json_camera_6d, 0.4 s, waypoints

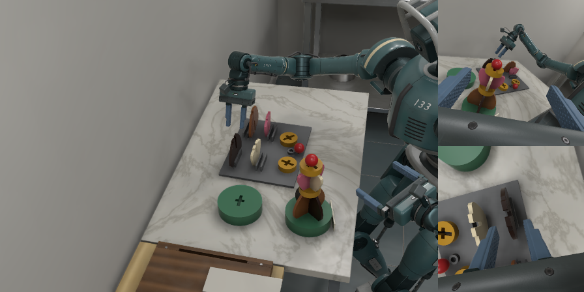R 54 -75 1736, -6 94 33, -94 -17 30, 37. L 385 82 1247, -53 -46 72, 81 -53 26, 110. Base. Camera 1206, -7 -77 -64
{"right": {"position": [0.054, -0.075, 1.736], "rotation": [-0.339, 0.294, -0.894, -0.939, -0.170, 0.300], "gripper": 0.037}, "left": {"position": [0.385, 0.082, 1.247], "rotation": [-0.259, -0.715, -0.649, 0.810, -0.527, 0.258], "gripper": 0.110}, "base": [0.000, 0.000, 0.000]}

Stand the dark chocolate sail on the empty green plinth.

{"right": {"position": [0.060, -0.026, 1.768], "rotation": [-0.332, 0.307, -0.892, -0.942, -0.165, 0.294], "gripper": 0.024}, "left": {"position": [0.385, 0.082, 1.247], "rotation": [-0.259, -0.715, -0.649, 0.810, -0.527, 0.258], "gripper": 0.110}, "base": [0.000, 0.000, 0.000]}
